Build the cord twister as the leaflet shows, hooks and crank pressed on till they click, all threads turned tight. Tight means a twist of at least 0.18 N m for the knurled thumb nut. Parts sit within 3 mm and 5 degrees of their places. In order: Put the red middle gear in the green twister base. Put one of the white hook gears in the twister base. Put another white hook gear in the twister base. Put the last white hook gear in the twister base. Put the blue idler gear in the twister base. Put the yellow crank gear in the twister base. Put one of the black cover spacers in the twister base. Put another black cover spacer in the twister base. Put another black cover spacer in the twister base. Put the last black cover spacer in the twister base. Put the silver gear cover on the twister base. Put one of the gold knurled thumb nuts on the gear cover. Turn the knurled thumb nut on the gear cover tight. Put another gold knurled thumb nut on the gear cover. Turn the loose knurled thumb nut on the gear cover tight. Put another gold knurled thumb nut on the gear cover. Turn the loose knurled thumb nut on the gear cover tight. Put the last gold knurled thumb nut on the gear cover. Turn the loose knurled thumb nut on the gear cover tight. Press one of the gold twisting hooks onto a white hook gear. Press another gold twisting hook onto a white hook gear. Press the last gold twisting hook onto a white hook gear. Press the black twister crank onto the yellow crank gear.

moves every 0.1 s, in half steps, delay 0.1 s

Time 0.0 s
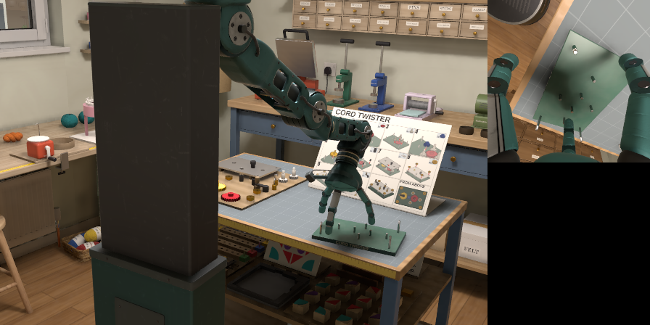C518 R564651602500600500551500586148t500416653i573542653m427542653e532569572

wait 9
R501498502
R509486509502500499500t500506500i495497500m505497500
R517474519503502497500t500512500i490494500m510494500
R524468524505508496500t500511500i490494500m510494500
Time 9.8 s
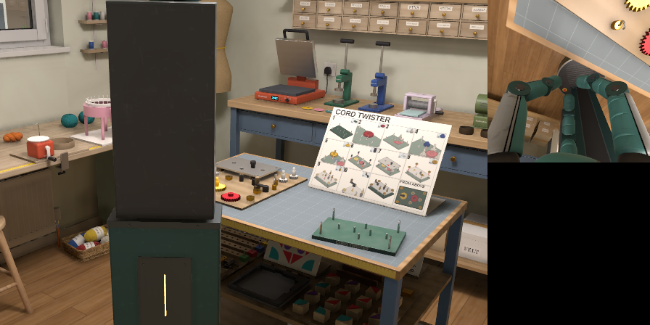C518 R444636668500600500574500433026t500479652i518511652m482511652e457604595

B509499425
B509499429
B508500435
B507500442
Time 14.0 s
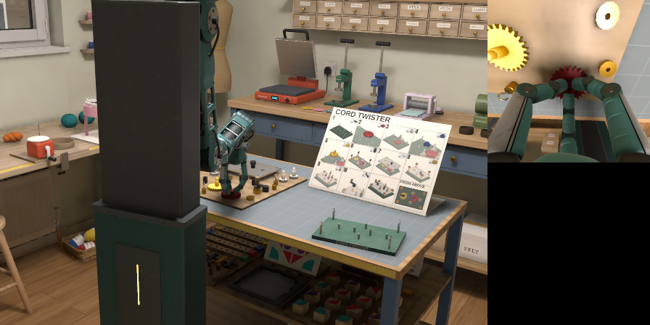C518 R487653672500600501547500412011t500489651i512507652m486508652e470604596

R533434477498512501500
R559454459498522501500
R575474446500528500500i480490487
R582488441500532500500i480490487
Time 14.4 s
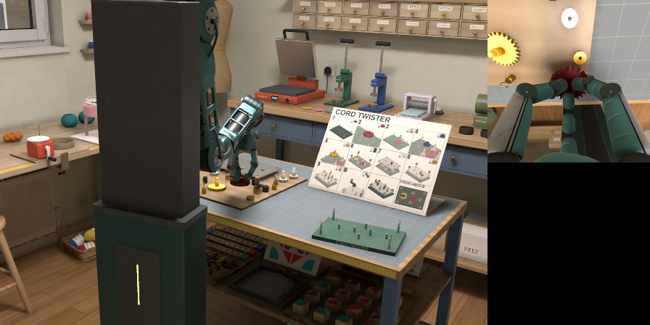C518 R499642664500600501533500406011t500489651i512507652m486508652e472604594

R584496441500534500500i480490487
R582498441500534500500i480490488
R582500441498534499500i480490488
R582502441498534499500i480490488m522488487
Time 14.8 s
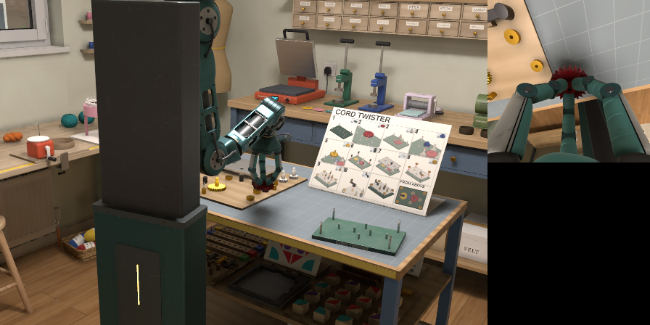C518 R517641651500600501508501400011t500489651i512507652m486508652e473605590

R584502441499534498500i480491488m522488487
R584500441499532498500i480491487m522488486
R583498443500530500500i480491487m522488486
R583500443498530501500i480491487m522488486
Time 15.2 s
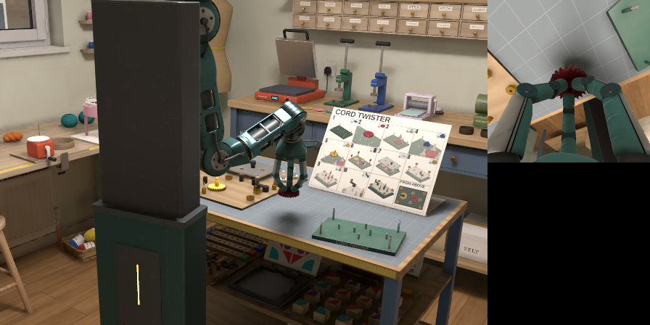C518 R536641638499600501483501401011t500489651i512507651m486508652e478604590

R582500441498530499500t500513493i480491488
R582500441499528498500i480491488
R582500441499526498500i480492488m522488486
R584498441499526498500i480492488m522488486
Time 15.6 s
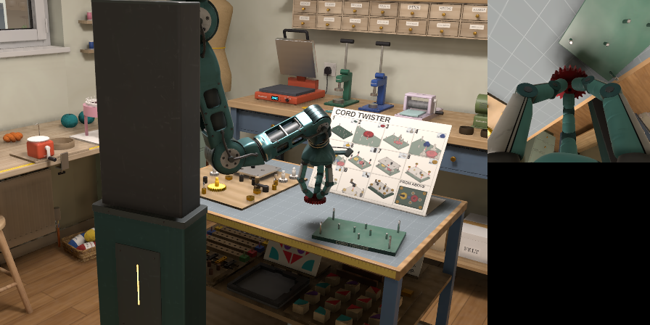C518 R554642625500600501462500407011t500489651i512507651m486508652e487602590

R584498441499524498500i479492488m522488486
R582500441498522499500i479492488m522488486
R582504441498522501500i479492488m522488486
R581508442500520500500i479492488m523488486
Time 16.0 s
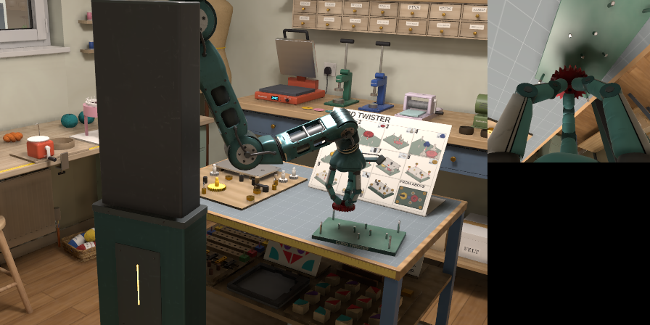C518 R573642613499600500446500416011t500489651i512507651m486508652e500598588

R572520449499516498500t499513493i479492488m523488486
R555534462499512498500t499513493i479492488m523488486
R533538477499508498500t499513493i479492488m522488486
R512534490t499513493i479493488m522488486
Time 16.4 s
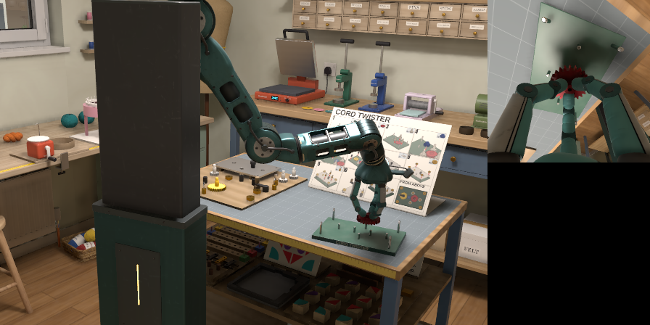C518 R585647604499600500438500421011t500489651i512507652m486508652e508593586

R500524500t499513493i479493488m523488486
R499510502t499513493i479493488m523488486
Rt499513493i479493488m523488486
Rt499513493i479493488m522488486
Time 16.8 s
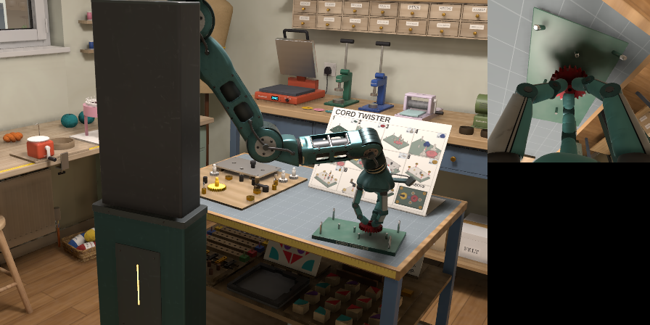C518 R586651604500600500438500422011t500489651i512507652m486508652e509593585

Rt499513493i479493488m522488486
R500502500t499513493i479493488m523488486
R502504499t499513493i479493487m523488485
R502506501t499513493i478493487m523488485
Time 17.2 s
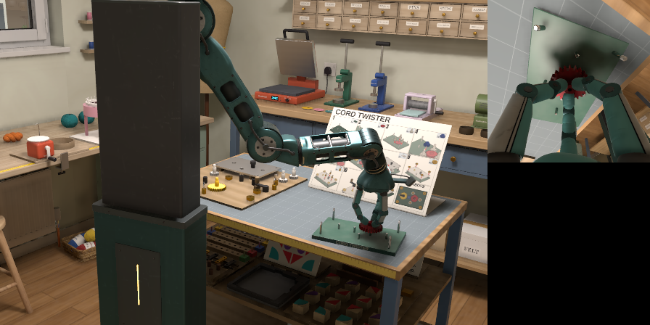C518 R586652604500600500438500422011t500489651i512507652m486508652e509593585

R501508502t499513493i478494488m523488486
R500510500t499513493i479494488m523488486
R500510500t499512493i479494488m522488486
R498516499t499512493i479494488m523488486
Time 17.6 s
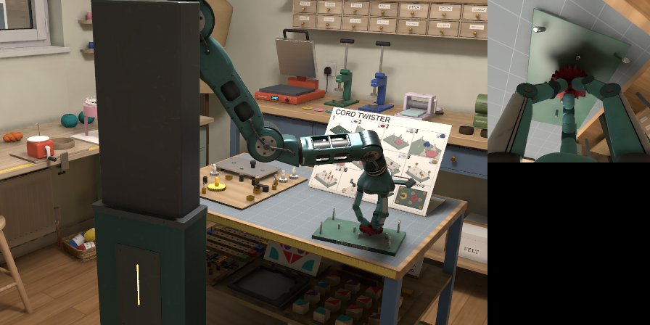C518 R586653604500600500438501422011t500489651i512507651m486508652e510593586

R498520499t499512493i479494488m523488486
R502502499t499512494i479494488m522489486
R500500500t500514492i481489487m521488487
R502502501
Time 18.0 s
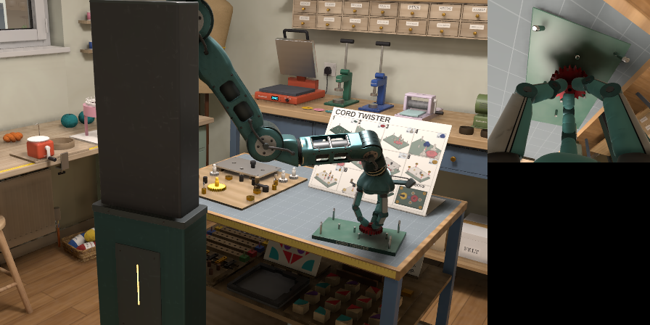C518 R587653604500600500438500422011t500488651i512507651m486508651e510593585

hold
hold
hold
R498496501
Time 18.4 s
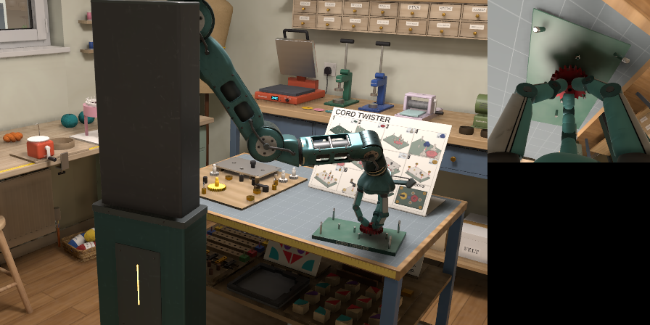C518 R586653604500600500438500422011t500489651i512507651m486508652e510593586

R500494500
R500494500
hold
hold
